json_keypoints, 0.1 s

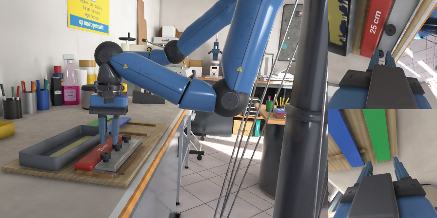R 666 -258 76, 1 0 -100, 100 -2 1, 61. L 450 225 94, 0 0 -100, -98 -18 0, 22. Camera 180 882 323, 18 -96 -20, -98 -19 4
{"right": {"points": [665.1, -257.8, 196.3, 625.2, -256.9, 76.1, 706.1, -258.5, 76.6]}, "left": {"points": [449.6, 225.2, 213.7, 429.5, 221.2, 93.7, 470.4, 228.6, 93.8]}}

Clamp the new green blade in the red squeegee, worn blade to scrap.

{"right": {"points": [666.5, -258.5, 195.2, 624.4, -257.7, 74.9, 710.4, -259.2, 75.5]}, "left": {"points": [449.3, 225.4, 213.8, 429.1, 221.3, 93.8, 470.1, 228.7, 93.9]}}
